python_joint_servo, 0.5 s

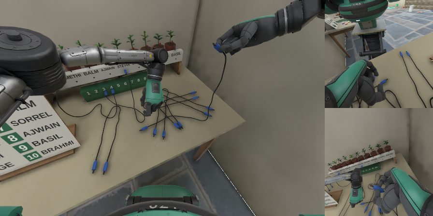R joints 95 73 -71 105 -61 59 -133, 497 -170 340, -23 78 -58, 97 12 -22, 2, tips 19 34 107, 18 56 109, 7 46 62, -10 44 55, -22 42 50. L joints 103 12 -112 68 -53 105 80, 438 83 118, -4 43 -90, 95 30 10, 14, tips 17 -27 106, 18 -67 107, 6 -43 74, -10 -40 66, -22 -39 59. Torso joints 245. Base. Head 0 43. Camera 136 0 492, 64 0 -77, 0 -100 0
right.servo_j([1.659, 1.268, -1.239, 1.841, -1.064, 1.025, -2.314])
right.gripper.move(0.002)
right.move_thumb(0.019, 0.034, 0.107)
right.move_index(0.018, 0.056, 0.109)
right.move_middle(0.007, 0.046, 0.062)
right.move_ring(-0.010, 0.044, 0.055)
right.move_little(-0.022, 0.042, 0.050)
left.servo_j([1.805, 0.202, -1.954, 1.182, -0.918, 1.827, 1.396])
left.gripper.move(0.014)
left.move_thumb(0.017, -0.027, 0.106)
left.move_index(0.018, -0.067, 0.107)
left.move_middle(0.006, -0.043, 0.074)
left.move_ring(-0.010, -0.040, 0.066)
left.move_little(-0.022, -0.039, 0.059)
torso.move(0.245)
base.move(0.000, 0.000, 0.000)
head.move(0.001, 0.750)

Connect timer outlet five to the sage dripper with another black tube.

right.servo_j([1.659, 1.269, -1.238, 1.843, -1.064, 1.024, -2.312])
right.gripper.move(0.000)
right.move_thumb(0.019, 0.046, 0.101)
right.move_index(0.021, 0.043, 0.100)
right.move_little(-0.021, 0.042, 0.050)
left.servo_j([1.588, 0.051, -1.987, 0.858, -0.869, 1.827, 1.423])
left.move_thumb(0.017, -0.026, 0.106)
left.move_middle(0.006, -0.044, 0.074)
left.move_little(-0.021, -0.039, 0.059)
